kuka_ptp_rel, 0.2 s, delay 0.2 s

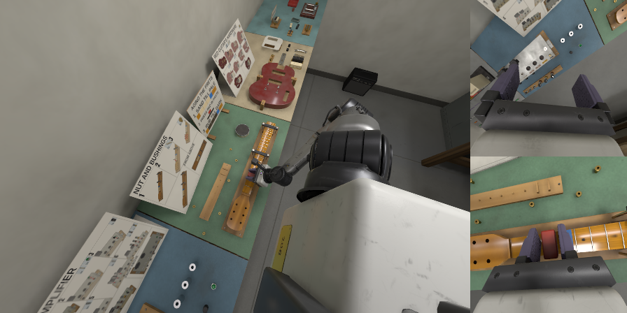R joints -32 58 -43 117 -48 -46 -81, 202 -327 92, 72 0 -69, 1 -100 0, 32. L joints 38 113 -31 144 -74 63 -9, 293 376 534, 25 -16 -95, -74 -67 -8, 94. Torso joints 693. Base. Head -69 66. Camera 182 -56 889, 15 -39 -91, -93 -36 0

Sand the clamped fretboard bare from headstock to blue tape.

R: GRIP(0.0)
